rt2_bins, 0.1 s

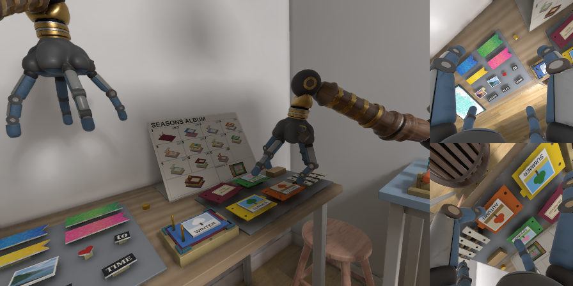R 411 -65 887, 19 14 -97, 98 -2 19, 99, tips 0 -59 179, 146 0 158, 0 59 179, -144 0 159. L 623 462 1111, 5 -4 -100, 13 -99 4, 195, tips 0 110 179, 110 0 179, 0 -110 179, -110 0 179. Base. Camera 32 482 1125, 79 -58 -19, -60 -80 -8

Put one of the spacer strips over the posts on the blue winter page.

0 126 117 126 123 134 128 125 128 128 128 128 128 128 128 128 128 128 128 128 128 128 128 128 128 128 0 128 128 128 128 128 128 128 128 128 128 128 128 128 128 128
